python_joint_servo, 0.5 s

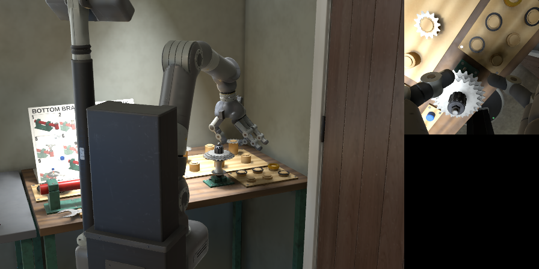R joints 1 15 1 94 -24 72 82, 631 -8 140, 17 -5 -98, -18 -98 2, 50, tips 0 -39 163, 30 120 161, 0 35 162, -30 125 157. Torso joints 562. Base. Camera -1137 -600 683, 89 36 -26, 37 -93 -1
arm.servo_j([0.011, 0.265, 0.024, 1.638, -0.413, 1.259, 1.439])
arm.gripper.move(0.050)
arm.move_thumb(0.000, -0.039, 0.163)
arm.move_index(0.030, 0.120, 0.161)
arm.move_middle(0.000, 0.035, 0.162)
arm.move_ring(-0.030, 0.125, 0.157)
torso.move(0.562)
base.move(0.000, 0.000, 0.000)

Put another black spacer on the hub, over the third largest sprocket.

arm.servo_j([0.010, 0.451, -0.027, 1.496, -0.392, 1.346, 1.615])
arm.gripper.move(0.046)
arm.move_thumb(0.000, -0.036, 0.160)
arm.move_index(0.030, 0.124, 0.157)
arm.move_middle(0.000, 0.032, 0.160)
arm.move_ring(-0.030, 0.125, 0.156)
